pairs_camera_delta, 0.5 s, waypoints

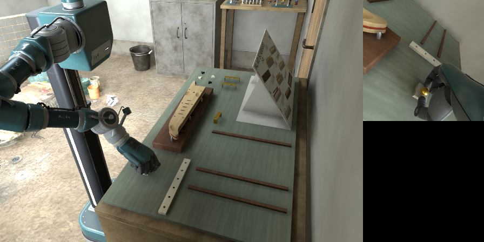R -123 166 939, 5 80 60, 94 17 -30, 12, tips 17 28 106, 17 66 107, 6 43 74, -10 41 66, -21 39 59. Base. Camera 700, -4 -81 -59

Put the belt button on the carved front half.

position x=-1 y=+1 z=+1 rotation rx=+0.0 ry=-0.1 rz=+0.1 grip=-8 thumb thumb_x=+0 thumb_y=+4 thumb_z=+0 index index_x=+0 index_y=-6 index_z=+0 middle middle_x=+0 middle_y=+0 middle_z=+0 ring ring_x=+0 ring_y=+0 ring_z=+0 little little_x=+0 little_y=+0 little_z=+0 | base forward=+0 left=+0 turn_left=+0.0
